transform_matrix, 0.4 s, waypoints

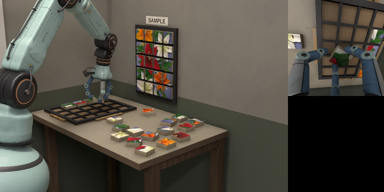R 431 192 77, -11 11 -99, 41 91 6, 51, tips 0 -32 146, 31 16 146, -31 15 147. Base. Camera -568 -1232 542, 64 72 -26, 75 -67 -1
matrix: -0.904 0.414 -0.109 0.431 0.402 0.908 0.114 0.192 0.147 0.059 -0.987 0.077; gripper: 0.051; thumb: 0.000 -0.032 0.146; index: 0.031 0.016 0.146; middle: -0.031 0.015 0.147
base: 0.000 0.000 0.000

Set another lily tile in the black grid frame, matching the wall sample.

matrix: -0.987 0.048 -0.153 0.380 0.024 0.987 0.156 0.269 0.159 0.151 -0.976 0.062; gripper: 0.037; thumb: 0.000 -0.031 0.146; index: 0.024 0.015 0.145; middle: -0.025 0.014 0.145
